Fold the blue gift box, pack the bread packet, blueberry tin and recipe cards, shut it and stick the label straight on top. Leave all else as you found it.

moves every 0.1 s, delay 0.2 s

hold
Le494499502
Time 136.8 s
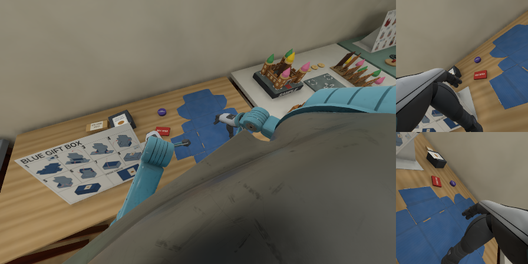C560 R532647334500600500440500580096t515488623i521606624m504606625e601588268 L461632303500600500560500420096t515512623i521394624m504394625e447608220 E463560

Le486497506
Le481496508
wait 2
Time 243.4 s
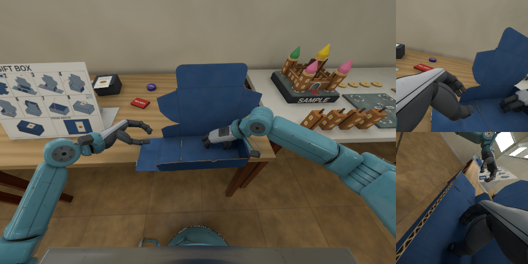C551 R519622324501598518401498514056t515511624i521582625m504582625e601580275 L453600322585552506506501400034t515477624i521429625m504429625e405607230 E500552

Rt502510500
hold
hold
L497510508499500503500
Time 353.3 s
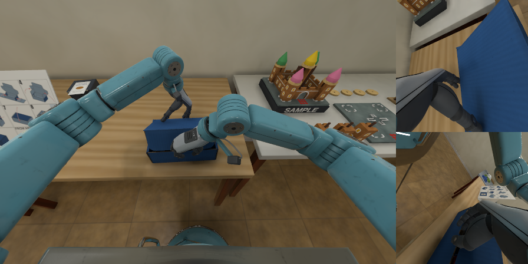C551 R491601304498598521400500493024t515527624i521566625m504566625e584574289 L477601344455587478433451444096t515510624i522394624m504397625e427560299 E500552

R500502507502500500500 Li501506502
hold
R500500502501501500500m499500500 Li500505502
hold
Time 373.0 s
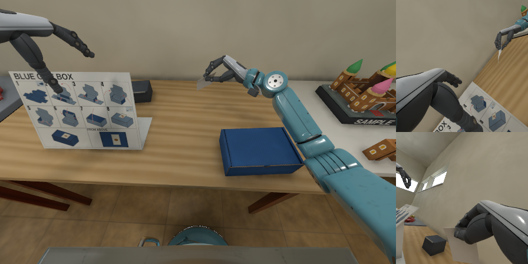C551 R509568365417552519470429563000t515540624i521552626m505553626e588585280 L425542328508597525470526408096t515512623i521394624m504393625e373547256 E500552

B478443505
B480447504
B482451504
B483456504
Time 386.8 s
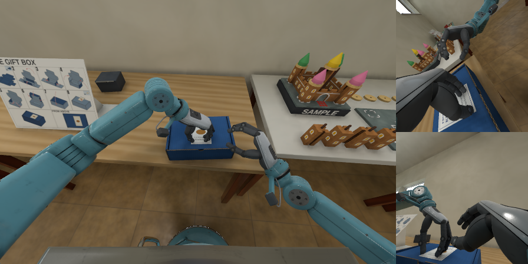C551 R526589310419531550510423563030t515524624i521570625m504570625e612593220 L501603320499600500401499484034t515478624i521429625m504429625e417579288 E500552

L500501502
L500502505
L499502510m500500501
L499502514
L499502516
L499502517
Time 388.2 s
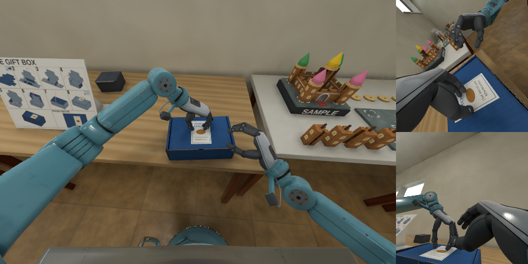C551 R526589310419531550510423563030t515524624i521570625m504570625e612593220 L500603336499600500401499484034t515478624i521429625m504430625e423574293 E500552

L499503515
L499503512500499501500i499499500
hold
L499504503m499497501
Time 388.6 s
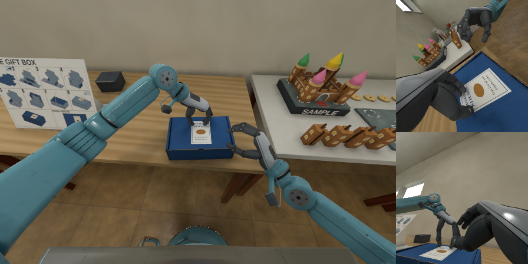C551 R526589310419531550510423563030t515524624i521570625m504570625e612593220 L500603341499600500401499484035t515478624i521428626m504428625e426573294 E500552

hold
hold
R502499502t500495500i500504500m500504500 L499505502
R505496503t500490500i500510500m500510500 Li500501500
R509492504 L499503501
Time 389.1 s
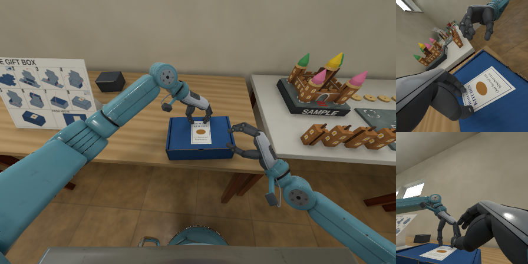C551 R526589311419531550510423563032t515524624i521570625m504570625e612593220 L500603342499600500401499484035t515478624i521428626m504428625e426572295 E500552

R511490505 L499499501t500503500i501497500m499494501
R513488506 L497490499t500508500i501491500m499488501
R514487506 L495480496m499488500
R515486506 L488473488i500495499m501496499
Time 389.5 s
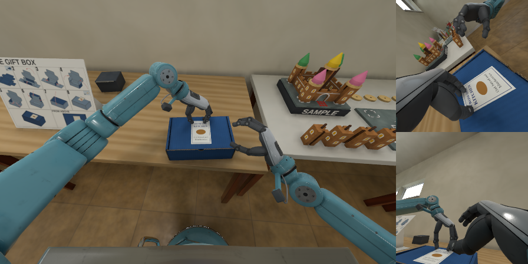C551 R530586312419531550510423563049t515515624i521579625m504579626e614591220 L500602342499600500401499484038t515479624i521427626m503425626e426572295 E500552

R514487506 L479471479i500499500m501502499
R513487506 L470472471
R512488505 L465473466
R510491503 L464474465m500501500
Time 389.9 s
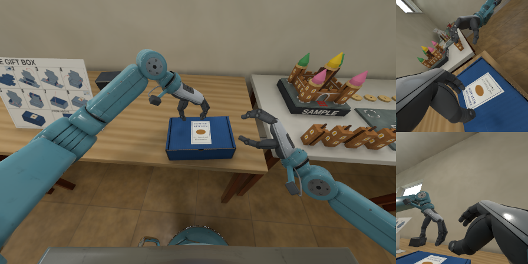C551 R537580315419531550510423564050t515515624i521580625m504579626e620584222 L492590334498600500401499483051t515486624i521420625m504419625e417569293 E500552

R507494502 L466475467m500501500
L474481474
R501500501 L482488483
L492494491
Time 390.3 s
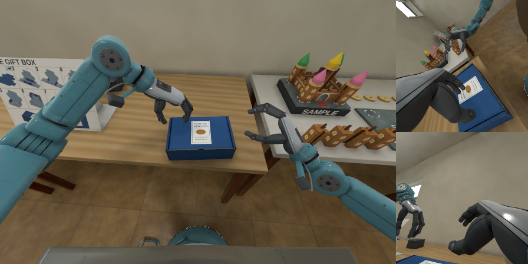C551 R540577316419531550510423563050t515515624i521580625m504579626e623580223 L478580322498600501401499483051t515486624i522420626m504420625e403568288 E500552

L497498497
R500500500
hold
hold
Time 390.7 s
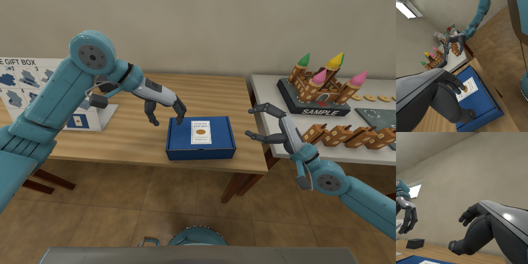C551 R540577316419531550510423563050t515515624i521580625m504579626e623580223 L476578319498600500401498483051t515486624i522420626m504421625e401567287 E500552

hold
hold
hold
hold
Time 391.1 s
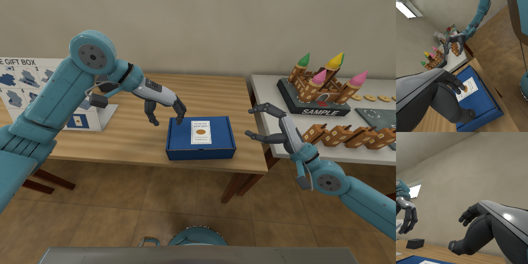C551 R540577316419531550510423563050t515515624i521580625m504579626e623580223 L476578319498600500401498483051t515486624i522420626m504421625e401567287 E500552

hold
hold
hold
hold
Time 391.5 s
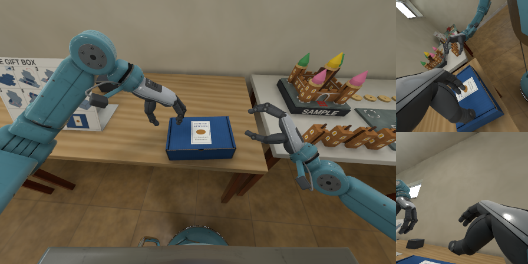C551 R540577316419531550510423563050t515515624i521580625m504579626e623580223 L476578319498600500401498483051t515486624i522420626m504421625e401567287 E500552

done
